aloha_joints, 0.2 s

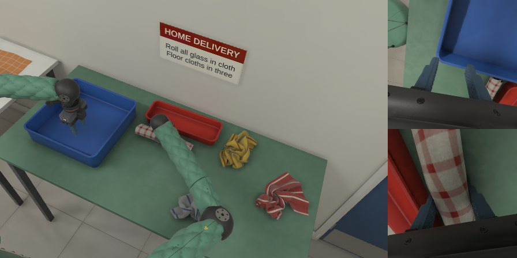R joints 71 22 -81 82 54 -77 -32, 934 -3 882, 35 2 -94, -93 -5 -35, 53. L joints 99 58 -96 121 94 -89 -19, 659 261 1094, 0 0 -100, 99 14 0, 46. Torso joints 718. Camera 115 -472 2140, 58 24 -78, 47 -88 8
[1.728, 1.017, -1.672, 2.113, 1.648, -1.556, -0.336, 0.42, 1.237, 0.392, -1.412, 1.433, 0.951, -1.346, -0.567, 0.48, 0.718]

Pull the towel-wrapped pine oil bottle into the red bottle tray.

[1.728, 1.017, -1.672, 2.113, 1.648, -1.556, -0.336, 0.42, 1.237, 0.393, -1.412, 1.435, 0.951, -1.347, -0.567, 0.43, 0.718]
